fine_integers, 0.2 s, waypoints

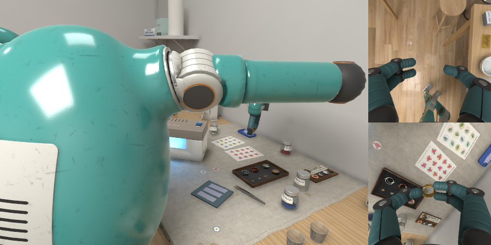R 465 -403 894, 22 2 -98, 95 -22 21, 18, tips 0 -20 130, 12 14 130, -12 15 131. L 378 441 983, 34 25 -91, 64 -77 2, 50, tips 0 34 131, 12 -32 132, -12 -33 132. Base. Camera -426 -311 1226, 92 19 -33, 20 -98 1
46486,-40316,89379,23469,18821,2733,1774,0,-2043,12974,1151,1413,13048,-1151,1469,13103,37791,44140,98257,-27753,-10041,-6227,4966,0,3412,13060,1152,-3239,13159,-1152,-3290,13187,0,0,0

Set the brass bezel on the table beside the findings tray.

46230,-44936,87167,23160,19789,1882,237,0,-1345,12699,1152,702,12654,-1152,766,12704,37808,44135,98252,-27746,-10040,-6221,4973,0,3404,13063,1151,-3268,13167,-1151,-3319,13195,-9,-5,1
